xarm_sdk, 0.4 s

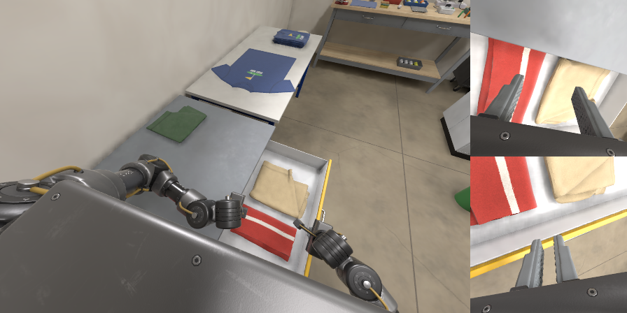R 351 -206 851, 40 -4 -91, 91 -8 41, 15. L 336 93 890, 42 1 -91, 91 1 42, 62. Base. Head 20 54. Camera 119 25 1554, 55 20 -81, 34 -94 0
right.set_servo_cartesian([350.8, -206.4, 850.9, 156.1, 0.1, 85.1])
right.set_gripper_position(113)
left.set_servo_cartesian([335.7, 93.4, 890.5, 155.0, 0.1, 90.9])
left.set_gripper_position(477)
base.move(0.0, 0.0, 0.0)
head.move(20.1, 54.3)

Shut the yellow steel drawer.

right.set_servo_cartesian([337.1, -228.5, 850.8, 156.0, 0.0, 81.5])
left.set_servo_cartesian([335.0, 96.6, 890.3, 155.0, 0.0, 91.3])
base.move(0.0, 0.0, 3.7)
head.move(19.9, 54.3)
